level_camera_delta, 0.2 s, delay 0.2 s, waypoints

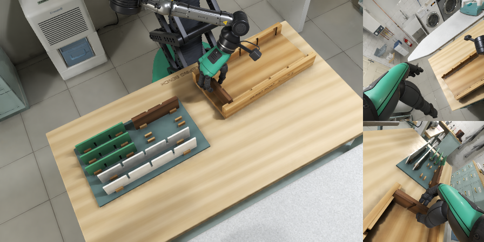R 20 973 702, 2 100 2, -85 3 -53, 25, tips 15 27 124, 23 67 126, 6 66 125, -10 40 65, -21 39 59. L 273 653 954, 0 100 0, -50 0 87, 96, tips 15 12 123, 21 -106 124, 4 -106 125, -13 -107 122, -28 -104 102. Camera 1038, -8 86 50, 100 9 0

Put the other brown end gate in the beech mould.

R490465496500500500501t500500500i500500500m500500500r500500500l500500499 L499499500
